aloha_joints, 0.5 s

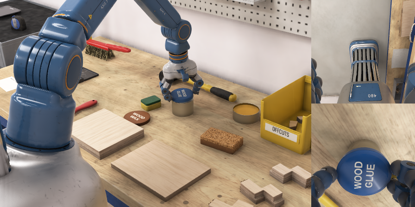R joints 57 44 -28 81 25 35 -147, 173 -704 981, 3 -9 -100, 58 81 -6, 68, tips 0 -46 116, 15 45 117, -16 45 117. L joints -31 43 -10 76 -12 69 119, 517 -7 1237, 0 0 -100, 0 -100 0, 115, tips 0 72 116, 15 -71 117, -15 -71 117. Torso joints 348. Camera -808 265 1656, 67 -58 -46, -68 -73 -6
[-0.548, 0.752, -0.174, 1.335, -0.215, 1.212, 2.074, 1.00, 0.000, 0.072, 0.116, 0.015, -0.071, 0.117, -0.015, -0.071, 0.117, 1.002, 0.766, -0.493, 1.414, 0.430, 0.614, -2.560, 0.60, 0.000, -0.046, 0.116, 0.015, 0.045, 0.117, -0.016, 0.045, 0.117, 0.348]

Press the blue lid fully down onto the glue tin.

[-0.549, 0.753, -0.174, 1.334, -0.215, 1.212, 2.075, 1.00, 0.000, 0.072, 0.116, 0.015, -0.071, 0.117, -0.015, -0.071, 0.117, 1.018, 0.815, -0.490, 1.341, 0.427, 0.663, -2.544, 0.47, 0.000, -0.041, 0.116, 0.013, 0.041, 0.117, -0.014, 0.040, 0.117, 0.348]
